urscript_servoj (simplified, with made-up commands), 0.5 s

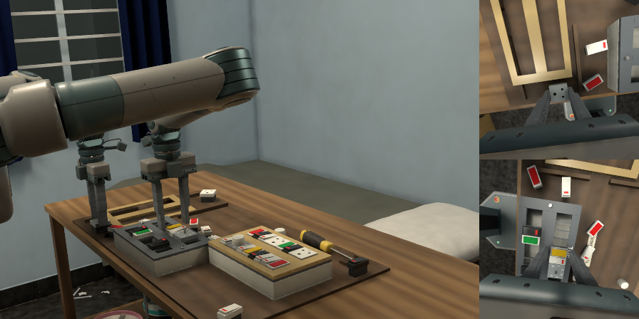R joints 98 14 -110 109 -89 70 4, 509 4 81, 0 0 -100, 100 -2 0, 55. L joints 91 57 -112 137 -105 75 82, 411 265 44, 0 0 -100, -1 -100 0, 44. Torso joints 669. Base. Camera -80 -1215 544, 53 81 -23, 83 -56 -6
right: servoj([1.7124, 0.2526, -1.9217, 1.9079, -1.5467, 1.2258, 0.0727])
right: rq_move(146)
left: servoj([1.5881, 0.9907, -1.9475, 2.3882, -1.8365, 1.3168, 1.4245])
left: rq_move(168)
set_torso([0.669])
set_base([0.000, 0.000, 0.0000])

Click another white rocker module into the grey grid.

right: servoj([1.7491, 0.2544, -1.9096, 1.8214, -1.4739, 1.2444, 0.6337])
left: servoj([1.6676, 0.9950, -1.9095, 2.4152, -1.7340, 1.3602, 1.3891])
left: rq_move(186)
set_base([0.000, 0.000, -0.0003])
